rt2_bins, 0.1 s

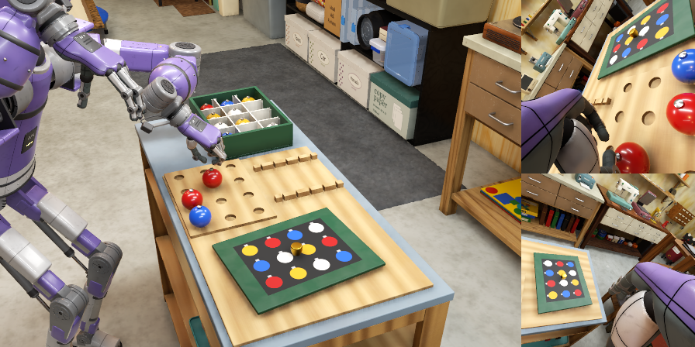R 489 -271 408, 0 0 -100, 100 0 0, 96, tips 15 -12 123, 21 106 124, 4 106 125, -13 107 122. L 523 74 90, 7 23 -97, -99 12 -4, 5, tips 18 -32 107, 18 -61 108, 6 -43 74, -10 -40 66. Base. Camera 1016 -1058 825, -26 81 -53, 96 29 -2

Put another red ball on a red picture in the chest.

0 128 128 128 128 128 128 0 128 128 128 128 128 128 128 128 128 128 128 128 129 130 123 131 128 128 240 128 128 128 128 128 128 128 128 128 128 128 128 128 128 128
